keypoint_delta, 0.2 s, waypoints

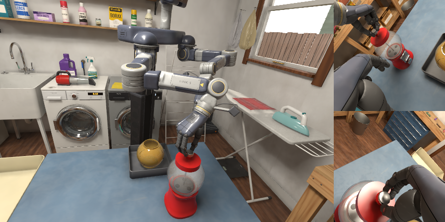R 111 374 476, 4 100 -3, -84 2 -54, 17, tips 14 30 124, 24 65 125, 6 59 125, -10 43 56, -22 42 51. L 174 357 726, 0 100 0, 24 0 97, 96, tips 15 13 123, 24 -106 124, 6 -106 125, -10 -40 66, -21 -39 60. Base. Camera 1468, 4 43 90, 100 -9 0

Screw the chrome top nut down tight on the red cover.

R505501501488500482506499513t507519494i498488496m500497499r500499500l501499500 L500500499500500499500500499t500500500i500499500m500499500r500500500l500500499 B500500500
